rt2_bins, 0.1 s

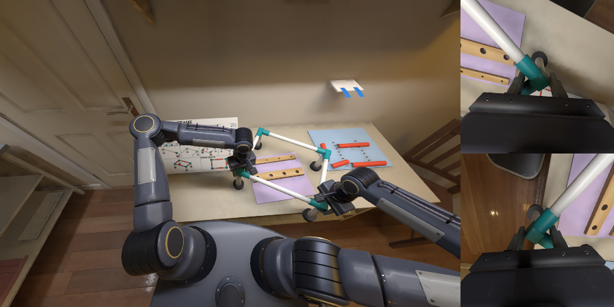R 279 -338 155, 0 0 -100, 91 42 0, 50. L 396 -1 154, 0 -2 -100, -45 89 -1, 50. Base. Camera 46 7 780, 58 7 -81, 11 -99 0

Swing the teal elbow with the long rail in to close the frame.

0 129 131 128 128 128 128 163 128 128 128 128 128 128 163 128 128 128
